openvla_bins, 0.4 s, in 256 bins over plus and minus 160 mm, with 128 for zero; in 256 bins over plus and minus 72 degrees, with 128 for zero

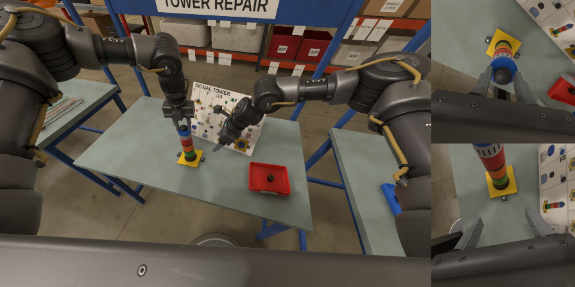R 7 -11 619, -48 44 76, 26 -76 60, 80. L -135 -68 609, 0 62 78, 100 0 0, 40. Base. Camera 665, 0 -63 -78

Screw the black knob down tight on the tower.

128 128 128 128 128 128 184 128 128 128 128 128 128 0 128 128 128
